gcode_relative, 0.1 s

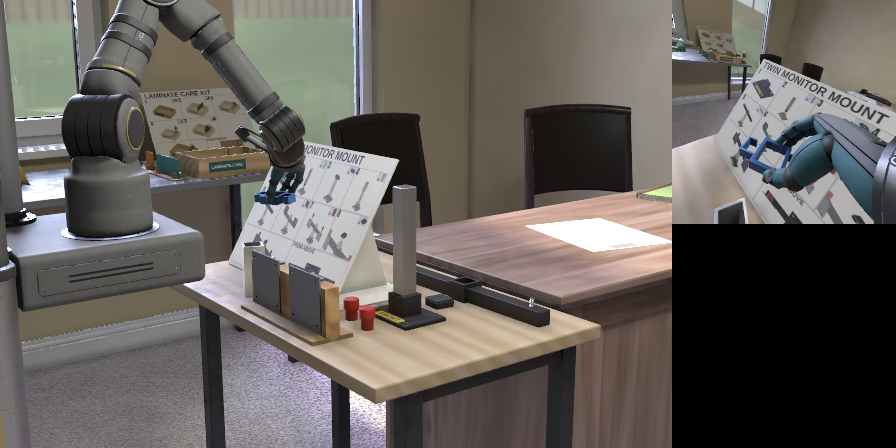R 438 147 191, -13 50 -85, 91 39 10, 35, tips 12 15 105, 20 63 105, 7 63 105. Base. Camera -382 -1373 514, 52 83 -22, 85 -53 -2

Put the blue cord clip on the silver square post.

G91 G1 X5.6 Y-19.9 Z12.8 A0.3 B-0.2 C-1.4 S20.7
M100 (thumb) -0.9 -2.8 2.0
M100 (middle) -0.2 0.9 0.9
